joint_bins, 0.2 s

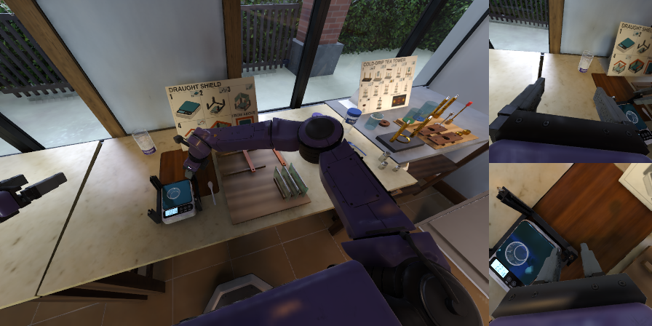R joints 101 10 67 76 88 55 -7, 588 73 59, 24 35 -90, 82 -57 0, 39. L joints 154 0 -46 122 130 -74 69, 524 442 230, 88 -19 -42, -21 -98 1, 94. Torso joints 640. Base. Head -16 49. Camera 126 -21 593, 63 -18 -75, -28 -96 0

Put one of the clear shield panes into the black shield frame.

143 142 131 147 129 136 130 106 128 128 128 128 128 128 128 255 128 128 128 128 128 128
